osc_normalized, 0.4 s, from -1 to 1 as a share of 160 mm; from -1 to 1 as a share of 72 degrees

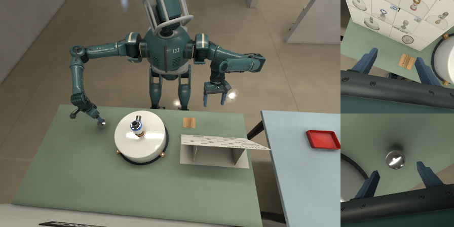R 455 -443 854, 1 0 -100, -47 -88 0, 82. L 421 280 1035, 40 5 -92, 18 -98 2, 83. Base. Camera 881 102 1736, -48 -6 -87, -7 100 -3

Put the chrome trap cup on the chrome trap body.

[0.000, 0.000, 0.000, 0.000, 0.000, 0.000, -0.49, -0.062, 0.214, -0.035, 0.003, 0.001, 0.046, -0.51, 0.000, 0.000, 0.000]
